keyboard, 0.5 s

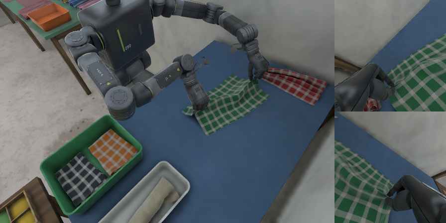R 76 675 532, 0 100 0, 52 0 -85, 0, tips 15 39 125, 16 53 126, 6 44 65, -10 42 57, -22 41 52. L 349 675 686, 0 100 0, -56 0 83, 0, tips 13 -37 125, 17 -51 125, 6 -45 64, -10 -42 57, -22 -41 52. Base. Camera 740, -9 79 61, 99 12 0

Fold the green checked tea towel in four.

R> a13 r54 s7 q1 L> a18 r55 w1 q2
